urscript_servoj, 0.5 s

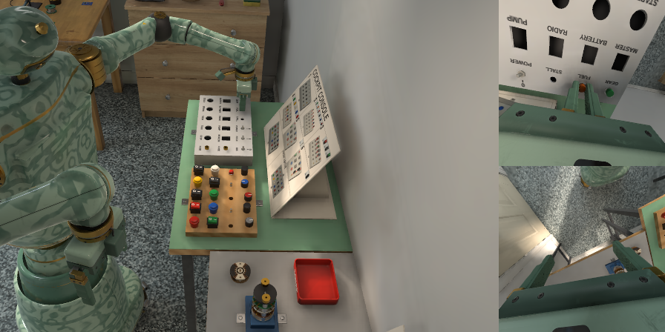R joints 148 59 -120 111 -102 115 -172, 424 -308 260, 0 0 -100, 0 100 0, 110. L joints 101 79 -103 79 121 -96 45, 445 573 42, -1 1 -100, -28 96 1, 13. Torso joints 299. Base. Camera 763 -707 969, -15 72 -68, 96 26 5
servoj([2.5764, 1.0294, -2.1026, 1.9312, -1.7814, 2.0126, -3.0065]) # right
rq_move(0) # right
servoj([1.7555, 1.3727, -1.7950, 1.3762, 2.1114, -1.6703, 0.7874]) # left
rq_move(225) # left
set_torso([0.299])
set_base([0.000, 0.000, 0.0000])

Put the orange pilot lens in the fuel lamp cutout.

servoj([2.5714, 1.0195, -2.1007, 1.9235, -1.7784, 2.0108, -3.0047]) # right
servoj([1.7215, 1.3576, -1.7986, 1.3480, 2.1005, -1.6230, 0.7542]) # left
rq_move(255) # left
set_base([0.000, 0.000, 0.0001])
